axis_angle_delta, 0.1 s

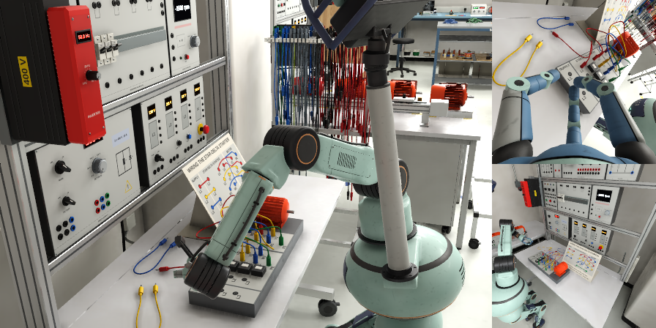R 361 360 180, 44 -75 -49, -85 -52 3, 19, tips 0 -34 146, 7 4 147, -9 5 146. Base. Camera -141 1335 881, 33 -87 -36, -94 -34 -3

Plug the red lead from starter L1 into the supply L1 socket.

position: 3.3 -3.9 1.0; rotation: 0.59 -0.19 -0.78 17.9; thumb: 0.0 0.1 0.0; index: 0.0 0.0 0.0; middle: 0.0 0.0 0.0
base: 0.0 0.0 0.0
